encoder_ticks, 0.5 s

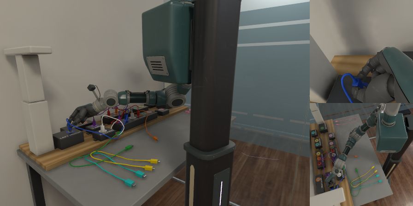R joints 39 2 -74 83 21 -36 83, 452 323 103, -20 74 -64, 97 26 0, 4, tips 16 33 124, 17 60 125, 7 45 63, -10 43 56, -22 42 51. Torso joints 755. Base. Camera -465 428 402, 83 -51 -23, -53 -85 -1
2491,2071,1210,2997,2284,1640,2993,4,16,33,124,17,60,125,7,45,63,-10,43,56,-22,42,51,755,0,0,2048

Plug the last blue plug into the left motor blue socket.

2504,2075,1205,3011,2287,1627,3005,0,16,47,120,18,46,120,7,45,64,-10,43,56,-21,42,51,754,0,0,2048
